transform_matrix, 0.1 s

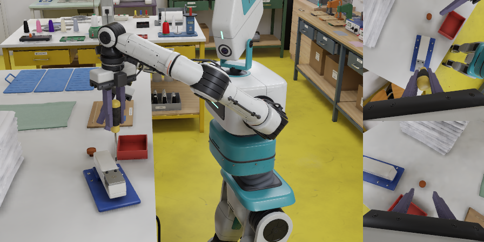R 519 -147 111, 48 15 -86, 29 -96 0, 63. L 513 164 250, 3 -5 -100, -89 -46 -1, 29. Base. Camera 646 1449 791, -23 -89 -39, -97 26 -1
right matrix: 0.826 0.292 0.482 0.519 0.251 -0.956 0.149 -0.147 0.504 -0.002 -0.863 0.111; gripper: 0.063
left matrix: 0.456 -0.889 0.033 0.513 -0.888 -0.457 -0.053 0.164 0.062 -0.005 -0.998 0.250; gripper: 0.029
base: 0.000 0.000 0.000

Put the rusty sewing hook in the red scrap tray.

right matrix: 0.825 0.293 0.483 0.544 0.251 -0.956 0.150 -0.135 0.506 -0.002 -0.862 0.095
left matrix: 0.703 -0.710 0.028 0.504 -0.701 -0.700 -0.134 0.167 0.115 0.074 -0.991 0.253; gripper: 0.010
